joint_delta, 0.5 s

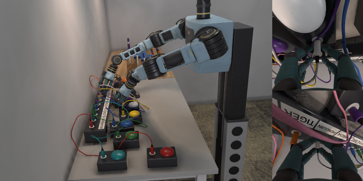R joints 58 53 -76 71 88 -39 -110, 620 -311 103, 48 30 -83, -51 86 1, 0, tips 19 -5 131, 19 6 132, -19 9 131, -19 -9 131. L joints 66 -18 -109 53 38 -53 -13, 512 -184 72, 57 -20 -80, 33 94 0, 22, tips 19 19 131, 19 -19 131, -19 -20 131, -19 19 131. Torso joints 840. Base. Camera 355 1197 705, 3 -92 -38, -100 0 -8

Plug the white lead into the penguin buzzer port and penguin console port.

R498488497480503494492501t500508497i500487494m500488495r500511496 L512542494608473452554500t500499500i500501499m500500500r500501500 B500500500
